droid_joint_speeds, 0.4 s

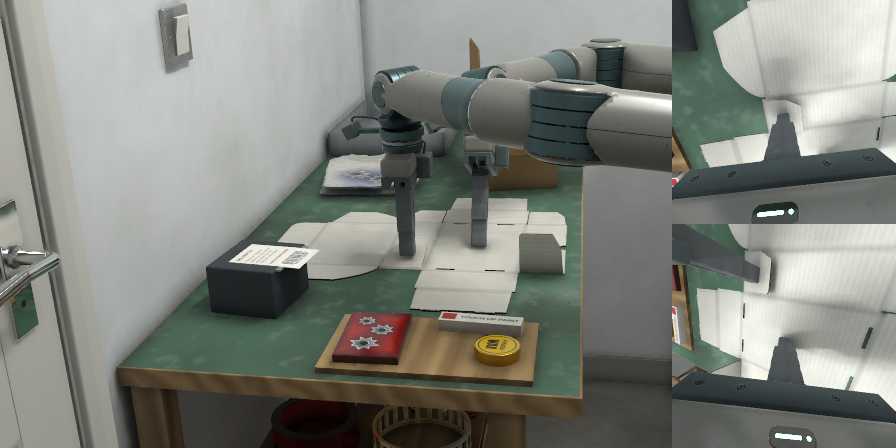R joints 90 38 -87 96 -77 71 -123, 640 -104 15, 1 42 -91, -1 -91 -42, 0. L joints 97 -1 -97 46 -80 89 -133, 749 -33 26, 0 -1 -100, -1 -100 1, 0. Torso joints 524. Base. Camera 499 1318 543, 25 -91 -32, -97 -24 -7

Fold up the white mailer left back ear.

[0.14, 0.05, 0.07, -0.01, 0.11, 0.17, -0.02, 1.00, 0.18, 0.19, 0.05, 0.18, 0.07, 0.14, 0.00, 1.00, 0.001, 0.000, 0.000, 0.000]
